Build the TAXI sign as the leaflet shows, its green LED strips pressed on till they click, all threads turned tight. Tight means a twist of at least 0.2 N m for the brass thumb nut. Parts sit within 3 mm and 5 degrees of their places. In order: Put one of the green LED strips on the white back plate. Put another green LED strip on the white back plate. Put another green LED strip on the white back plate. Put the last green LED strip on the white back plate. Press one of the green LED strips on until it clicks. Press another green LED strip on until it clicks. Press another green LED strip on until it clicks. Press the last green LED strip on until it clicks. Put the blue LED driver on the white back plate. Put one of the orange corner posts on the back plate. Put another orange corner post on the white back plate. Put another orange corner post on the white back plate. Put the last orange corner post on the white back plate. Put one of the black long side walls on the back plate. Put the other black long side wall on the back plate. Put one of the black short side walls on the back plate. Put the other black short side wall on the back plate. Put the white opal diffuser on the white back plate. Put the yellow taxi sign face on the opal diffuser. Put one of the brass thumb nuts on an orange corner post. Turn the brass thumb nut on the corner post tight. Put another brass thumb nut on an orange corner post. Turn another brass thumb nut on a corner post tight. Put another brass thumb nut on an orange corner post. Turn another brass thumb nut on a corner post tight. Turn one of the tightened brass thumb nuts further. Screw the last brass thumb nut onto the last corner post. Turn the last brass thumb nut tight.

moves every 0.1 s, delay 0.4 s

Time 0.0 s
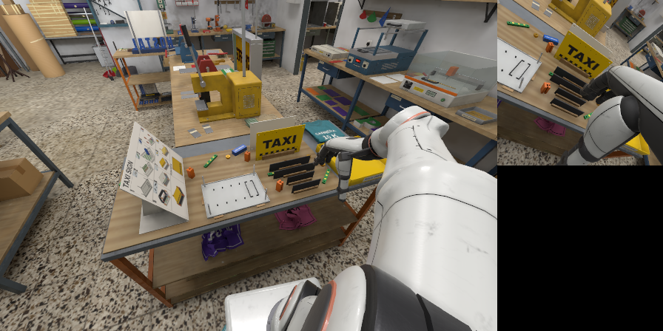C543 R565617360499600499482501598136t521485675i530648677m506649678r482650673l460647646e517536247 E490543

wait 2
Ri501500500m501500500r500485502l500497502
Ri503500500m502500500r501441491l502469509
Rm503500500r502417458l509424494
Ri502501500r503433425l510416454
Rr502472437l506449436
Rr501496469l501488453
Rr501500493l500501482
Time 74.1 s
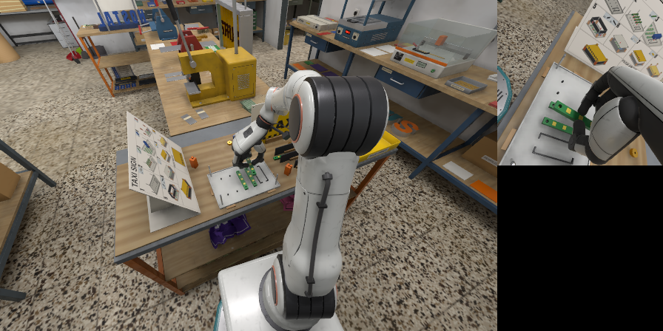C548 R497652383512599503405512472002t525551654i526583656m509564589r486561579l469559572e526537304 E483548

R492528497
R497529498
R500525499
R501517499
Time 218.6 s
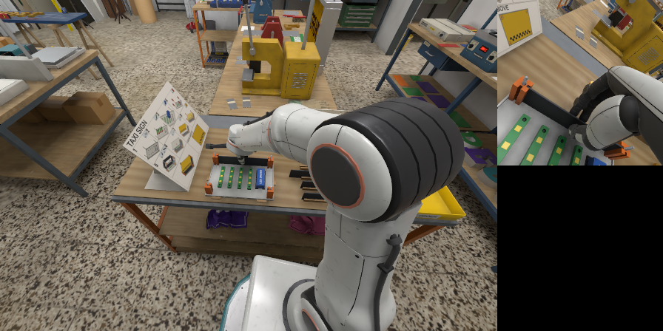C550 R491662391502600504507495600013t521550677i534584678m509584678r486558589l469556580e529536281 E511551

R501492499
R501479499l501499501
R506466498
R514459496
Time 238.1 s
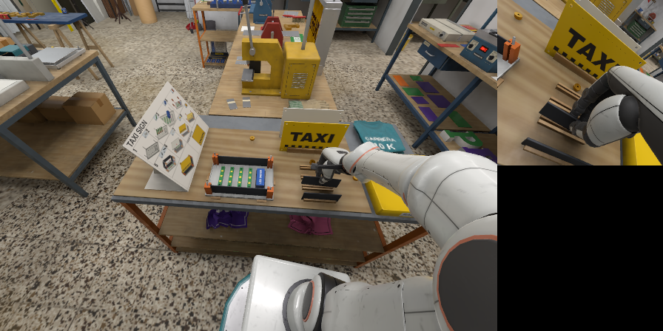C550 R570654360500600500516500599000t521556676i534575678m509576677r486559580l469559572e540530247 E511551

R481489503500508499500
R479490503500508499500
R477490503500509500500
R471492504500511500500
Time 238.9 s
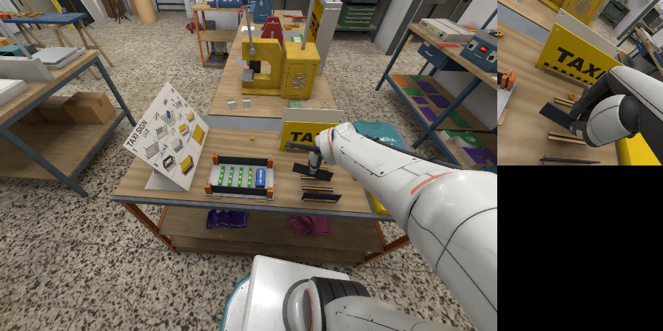C550 R557641361501600500539499592000t521556676i534575678m509576677r486560580l469559572e541532236 E511551

R446492507499517500500
R446492507499517500500
R447493507499517501500
R447493507499517501500
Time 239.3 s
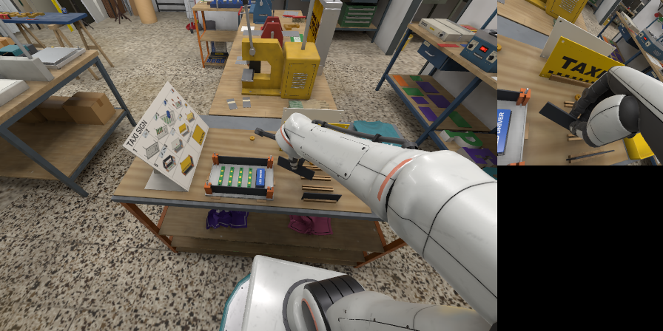C550 R539637364503600501558497581000t521556676i534575678m509576677r486560580l469559572e545531242 E511551

R446492507499517501500
R446492506499517501500
R447493506499517500500
R447493507499517500500
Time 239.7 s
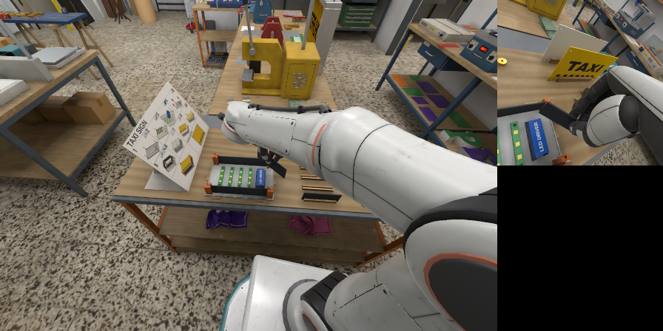C550 R516633367505600502578495563000t521556676i534575678m509576677r486560580l469559572e539530259 E511551

R449493507499517501500
R449494507499517501500
R451497507499517501500
R458505506499515501500
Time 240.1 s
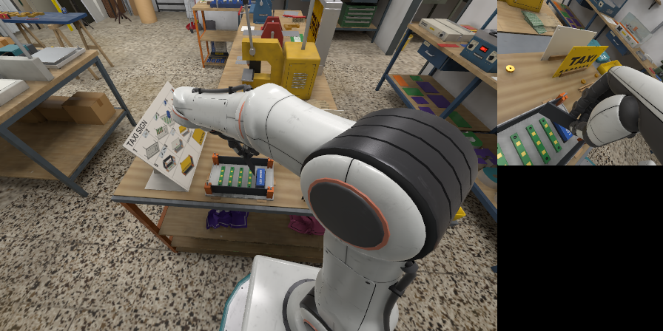C550 R492629370507600501591493540000t521556676i534575678m509576677r486560580l469559572e523535276 E511551

R468515504500513501500
R479524502500511501500
R489529501499508502500
R496530501499506502500
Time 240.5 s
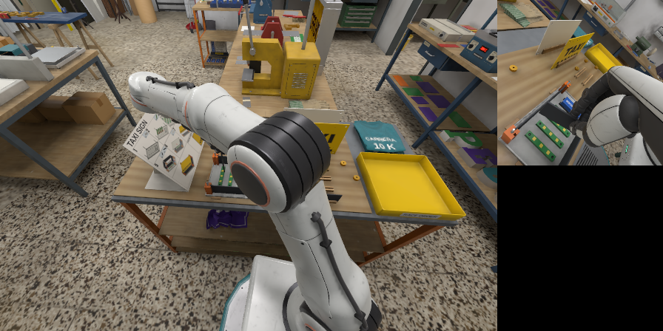C550 R470626373508600500599492514000t521556676i534575678m509576677r486560580l469559572e505548290 E511551

R500526501500504501500
R501519500500503501500
R502509499
hold
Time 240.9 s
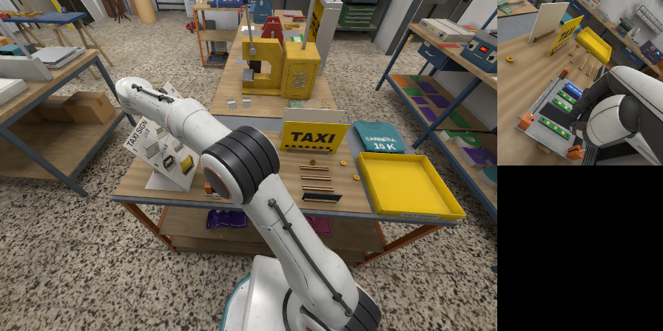C550 R459636374508600499600492497000t521556676i534575678m509576677r486560580l469559572e495560299 E511551

R501498499
hold
R501500499499500500500
R502502500496500501500
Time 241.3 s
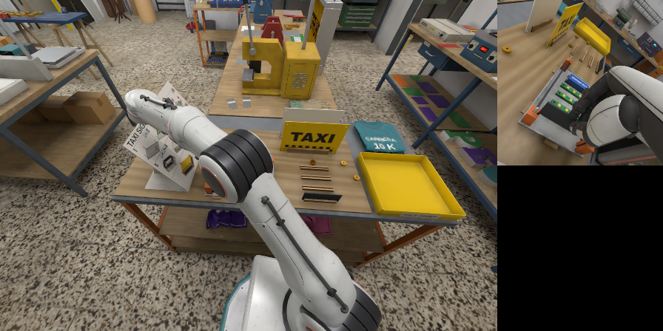C551 R459645374508600499599492492000t521556676i534575678m509576677r486560580l469559572e494563301 E511551

R503505501495500501500
R503506501
R501505500
R501501500i498488496
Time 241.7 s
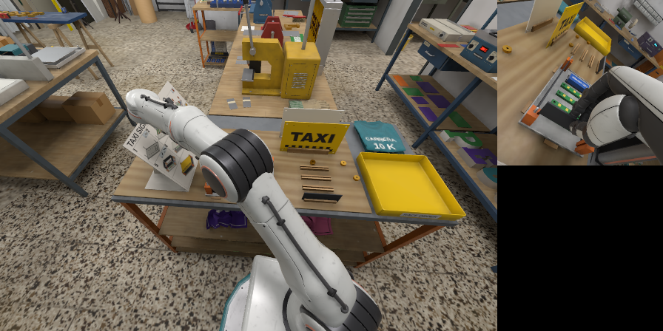C550 R459645374507600498599493492000t521556676i534575678m509576677r486560580l469559572e494563301 E511551

R501500500501500500500
R501502498504500500500
R500504496505500500500
hold
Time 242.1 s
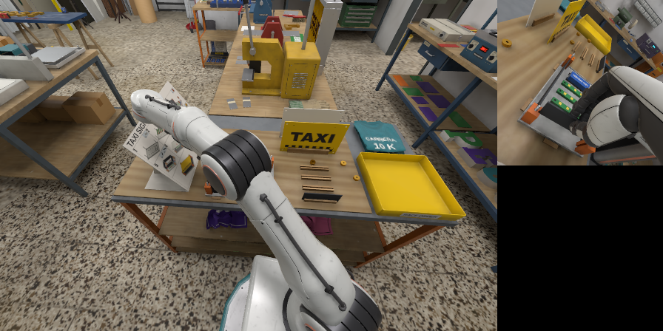C550 R459647375507600494599493492000t521556676i534575678m509576677r486560580l469559572e493566303 E511551

R501500498501500500500
hold
hold
hold
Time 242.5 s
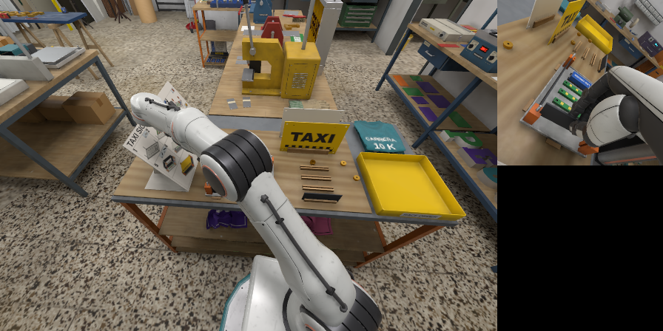C550 R459649375507600498599493492000t522556676i535575679m509576677r486560580l469559572e494564302 E511551

hold
R502498499
R502498498
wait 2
R501510499
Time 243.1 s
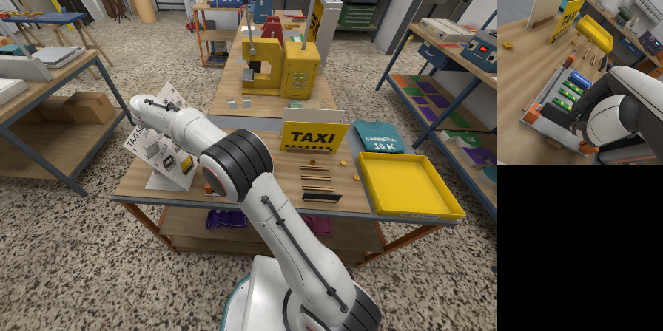C550 R459649374507600499599493492000t522556676i535575679m509576677r486560580l469559572e494564302 E511551

R501521499
R501524499
R501520499
R501514498
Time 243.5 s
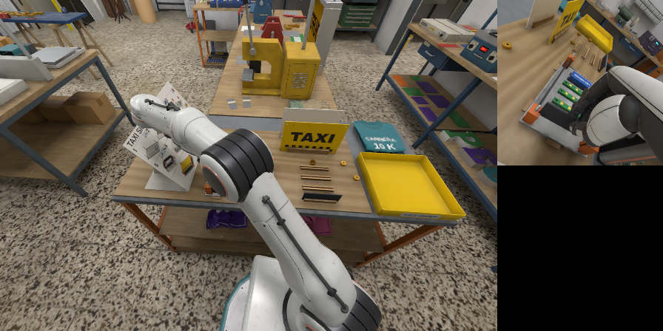C550 R459649374507600499599493492000t522556676i535575679m509576678r486560580l469559572e494563301 E511551

R501508498
R501503499
hold
hold
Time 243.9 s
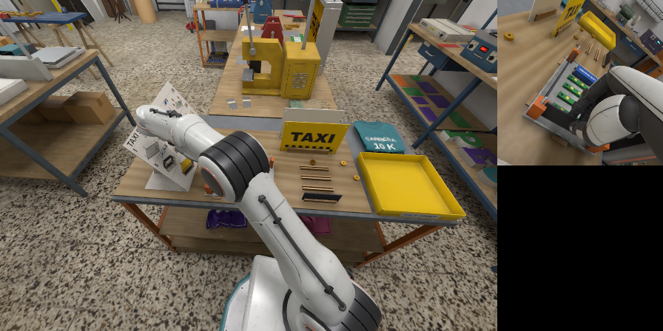C550 R460659374507600499599493492000t522556676i535575679m509576678r486560580l469559572e492566303 E511551

hold
Rt501512496i498494498m499495498
Rt499500500i500499500m500499500
Rt500499500i500501500m500501500
